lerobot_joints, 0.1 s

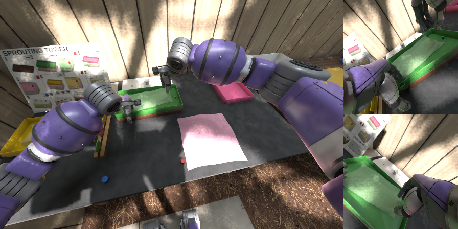R joints 105 34 -79 94 50 -70 53, 615 -83 128, 0 0 -100, 99 17 0, 25, tips 15 27 124, 21 67 125, 4 67 125, -13 67 122. L joints 71 32 -50 113 25 -91 54, 533 100 72, -1 0 -100, -100 0 1, 70, tips 15 -4 124, 21 -89 125, 4 -89 126, -13 -90 122. Torso joints 406. Base. Camera 169 -16 480, 61 -13 -78, -21 -98 0
{"right_j1.pos": 104.8, "right_j2.pos": 34.2, "right_j3.pos": -79.2, "right_j4.pos": 93.7, "right_j5.pos": 50.5, "right_j6.pos": -69.9, "right_j7.pos": 52.8, "right_grip.pos": 26, "right_thumb_x.pos": 15.2, "right_thumb_y.pos": 26.8, "right_thumb_z.pos": 124.4, "right_index_x.pos": 20.7, "right_index_y.pos": 67.0, "right_index_z.pos": 125.5, "right_middle_x.pos": 4.2, "right_middle_y.pos": 66.8, "right_middle_z.pos": 125.0, "right_ring_x.pos": -12.7, "right_ring_y.pos": 67.2, "right_ring_z.pos": 121.8, "left_j1.pos": 71.0, "left_j2.pos": 32.2, "left_j3.pos": -50.2, "left_j4.pos": 112.7, "left_j5.pos": 25.0, "left_j6.pos": -90.9, "left_j7.pos": 53.8, "left_grip.pos": 73, "left_thumb_x.pos": 14.7, "left_thumb_y.pos": -4.3, "left_thumb_z.pos": 124.2, "left_index_x.pos": 20.9, "left_index_y.pos": -88.9, "left_index_z.pos": 125.5, "left_middle_x.pos": 4.0, "left_middle_y.pos": -89.1, "left_middle_z.pos": 125.5, "left_ring_x.pos": -12.7, "left_ring_y.pos": -90.0, "left_ring_z.pos": 121.8, "t1.pos": 405.8, "forward.pos": 0.0, "left.pos": 0.0, "turn_left.pos": 0.0}

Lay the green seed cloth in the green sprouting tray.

{"right_j1.pos": 104.8, "right_j2.pos": 34.1, "right_j3.pos": -79.2, "right_j4.pos": 93.7, "right_j5.pos": 50.5, "right_j6.pos": -69.9, "right_j7.pos": 52.8, "right_grip.pos": 26, "right_thumb_x.pos": 15.2, "right_thumb_y.pos": 27.1, "right_thumb_z.pos": 124.4, "right_index_x.pos": 20.7, "right_index_y.pos": 66.9, "right_index_z.pos": 125.5, "right_middle_x.pos": 4.7, "right_middle_y.pos": 67.6, "right_middle_z.pos": 124.9, "right_ring_x.pos": -12.9, "right_ring_y.pos": 67.5, "right_ring_z.pos": 122.0, "left_j1.pos": 69.9, "left_j2.pos": 32.3, "left_j3.pos": -50.6, "left_j4.pos": 112.3, "left_j5.pos": 24.1, "left_j6.pos": -89.6, "left_j7.pos": 53.9, "left_grip.pos": 72, "left_thumb_x.pos": 14.8, "left_thumb_y.pos": -4.4, "left_thumb_z.pos": 124.3, "left_index_x.pos": 20.9, "left_index_y.pos": -88.8, "left_index_z.pos": 125.5, "left_middle_x.pos": 4.1, "left_middle_y.pos": -88.9, "left_middle_z.pos": 125.5, "left_ring_x.pos": -12.6, "left_ring_y.pos": -89.6, "left_ring_z.pos": 121.8, "t1.pos": 405.8, "forward.pos": 0.0, "left.pos": 0.0, "turn_left.pos": 0.0}
